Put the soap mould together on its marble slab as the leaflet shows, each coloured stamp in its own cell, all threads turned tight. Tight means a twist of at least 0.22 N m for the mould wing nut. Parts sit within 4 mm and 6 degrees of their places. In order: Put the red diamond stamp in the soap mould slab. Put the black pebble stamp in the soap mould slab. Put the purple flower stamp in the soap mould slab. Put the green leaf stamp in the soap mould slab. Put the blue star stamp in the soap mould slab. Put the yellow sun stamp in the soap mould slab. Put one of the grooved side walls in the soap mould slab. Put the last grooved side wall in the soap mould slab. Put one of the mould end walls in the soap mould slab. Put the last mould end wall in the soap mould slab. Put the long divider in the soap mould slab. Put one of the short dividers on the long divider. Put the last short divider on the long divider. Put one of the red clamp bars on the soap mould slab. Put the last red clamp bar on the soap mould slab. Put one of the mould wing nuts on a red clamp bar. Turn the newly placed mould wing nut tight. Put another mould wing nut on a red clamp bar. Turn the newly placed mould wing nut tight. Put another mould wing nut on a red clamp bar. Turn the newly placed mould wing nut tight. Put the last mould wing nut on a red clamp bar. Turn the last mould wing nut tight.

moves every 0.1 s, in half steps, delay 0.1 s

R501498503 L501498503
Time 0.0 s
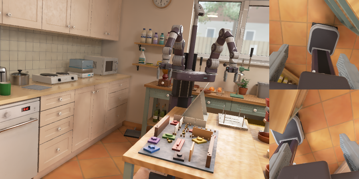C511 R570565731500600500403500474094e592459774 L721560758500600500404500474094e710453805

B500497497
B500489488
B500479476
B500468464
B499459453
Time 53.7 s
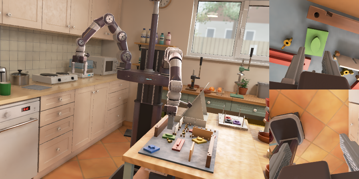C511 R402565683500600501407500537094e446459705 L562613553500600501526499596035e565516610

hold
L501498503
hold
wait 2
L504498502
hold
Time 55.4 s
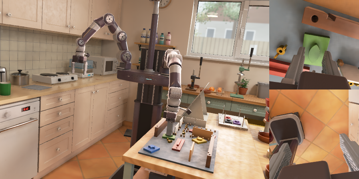C511 R402565683500600501407500537094e446459705 L562622554499600501527500596035e566523609

L501506503
hold
hold
hold
L502498501500500500465
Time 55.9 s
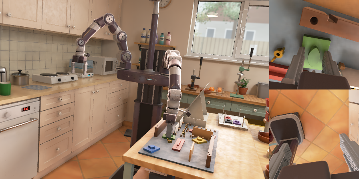C511 R402565683500600501407500537094e446459705 L562624554499600500527500596035e566523609

hold
hold
hold
L501490503
L501476503
L499454502
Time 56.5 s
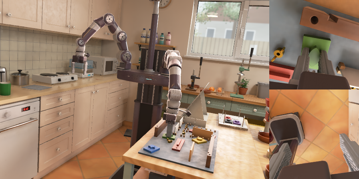C511 R402565683500600501407500537094e446459705 L562622554499600500527500596021e566521609

L500428504498500499500
L503412506
L507406508500498500500
L524418520502494501500
L549442540502486501500
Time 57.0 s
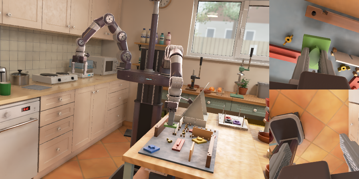C511 R402565684500600501407500537094e446459705 L563602555499600498526502597021e567502613

L575468559502478501500
L596486575502472501500
L606496585503468499500
L609498588503468499500
L608498586503468499500
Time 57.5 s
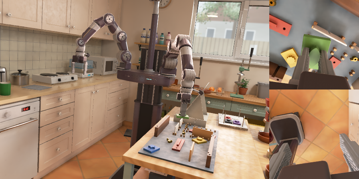C511 R402565684500600501407500537094e446459705 L583596570498600498505502600021e578489621

L608498586503466499500
L608500586503466499500
L607500588501468498500
L610500587501468498500
L610500587503468499500
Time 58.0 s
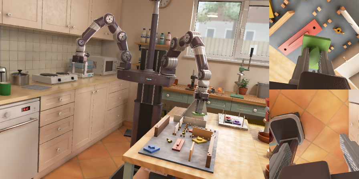C511 R402565683500600501407500537094e446459705 L616596595499600498471501596021e600482635

L608500586501468498500
L608500586501468498500
L608498586501466498500
L608498586501466498500
L608500586501468498500
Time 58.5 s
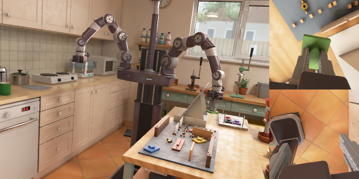C511 R402565683500600501407500537094e446459705 L646596618499600498443501582021e617482649

L611500585504468497500
L610500587504466497500
L609500584501466498500
L609500584501468498500
L610500587501468498500
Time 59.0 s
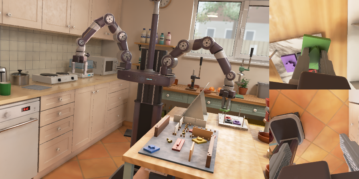C511 R403565684500600501407500537094e446459705 L672596639499600498423501564021e630487660

L608500586501466498500
L606502582501466498500
L592516570501472498500
L569536553501480498500
L541554534502488496500
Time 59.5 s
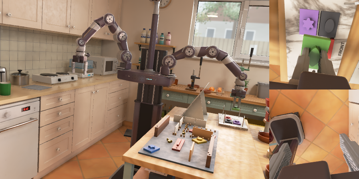C511 R403565684500600500407500537094e446459705 L702599662499600498407500537021e645507674

L517568514502494496500
L504566505
L499550502
L499528502
hold
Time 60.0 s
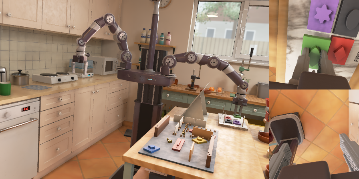C511 R403565684500600501407500537094e446459705 L706614665500600499406500533021e648520675

hold
L497498501
hold
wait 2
L496496500
hold
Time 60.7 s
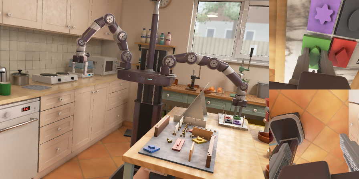C511 R403565684500600501407499537094e446459705 L706615665500600499406501533021e648520675

hold
hold
hold
L496508503
L497516505500498500500
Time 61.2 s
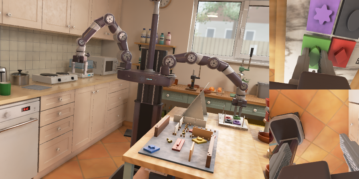C511 R403565684500600501407500537094e446459705 L706615665500600499406501533021e648520675

L498516504
L499514502
L499510502500500500500
L499506502
L498502499
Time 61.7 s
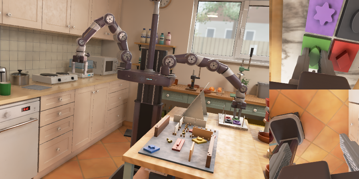C511 R403565684500600501407500537094e446459705 L706620665500600499405500532021e648524675

L496500498
L496500498
hold
L498500499
L497502501
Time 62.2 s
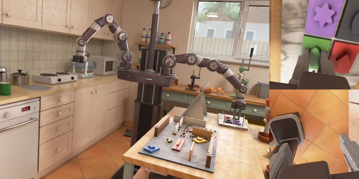C511 R403565684500600500407500537094e446459705 L706620665500600499405500532021e648524675

hold
L497502501
hold
hold
L500498500
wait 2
L497498501
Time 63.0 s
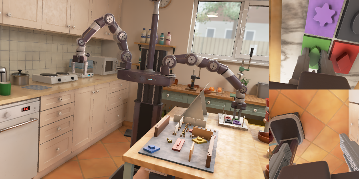C511 R403565684500600501407500537094e446459705 L706620665500600499405500532021e648525675

L497498501500500500510
L497498501500500500500
hold
L497490501
L497480501
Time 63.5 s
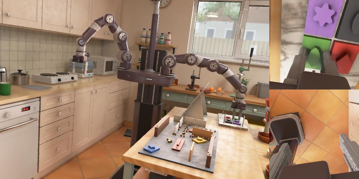C511 R403565684500600501407499537094e446459705 L705620665500600499405500532031e648525675

L497462501
L497440501
L497428501
L497426501
L497440501
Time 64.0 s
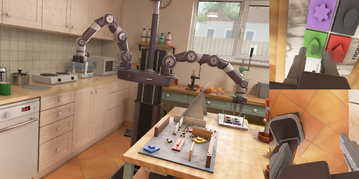C511 R403565684500600501407499537094e446459705 L705607665500600499405501532031e646511675

L497458501
L499478502
L500492500
hold
hold
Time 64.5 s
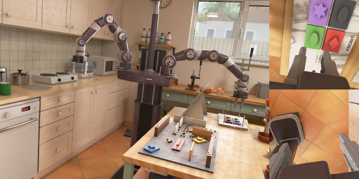C511 R403565684500600501407500537094e446459705 L706599665500600499405500532031e646507675

L497498501
B504499500
B514497500
B527495500
B539493500
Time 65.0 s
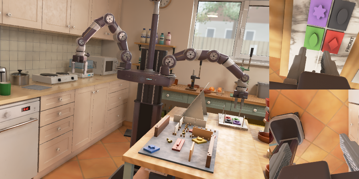C511 R401564682499600500407499537094e442459699 L704599663499600498405500532031e642507670

B549491499
B556490499
B560489499
B560489500
B558490500
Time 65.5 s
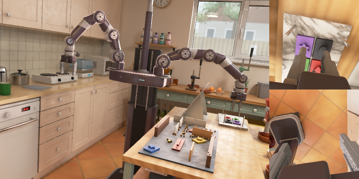C511 R386565658500600501407500537094e430459679 L689599639500600499405500532031e630507649

B554491499
B546491499
B536493500
B524496500
B511498500
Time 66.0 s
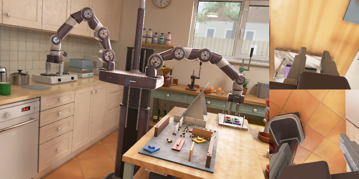C511 R371566633500600501407500537094e414459654 L673599614500600499405500533031e614507624

hold
hold
hold
hold
hold
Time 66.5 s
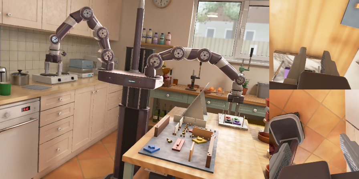C511 R371565633500600500407499537094e414459654 L673599614500600499405500533031e613507624

hold
hold
hold
L482498490500502500514
L462498473500504500500
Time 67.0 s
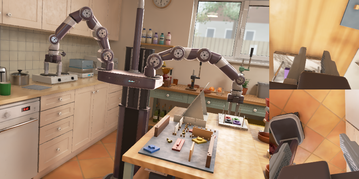C511 R370565633500600501407500537094e414459653 L673599613500600499405500533031e613507623

L437496452501506498500
L414494436500508500500
L399494425500508500500
L394496422500508500500
L391498423499508502500
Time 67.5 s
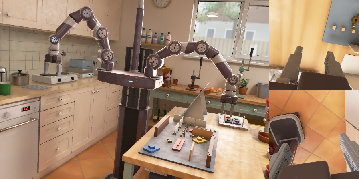C511 R370565633500600501407499537094e414459654 L652599597501600499408501539045e602492612

L391498423500510504500
L391498423501510503500
L393498424499508502500
L394498422499508502500
L394498422499508502500
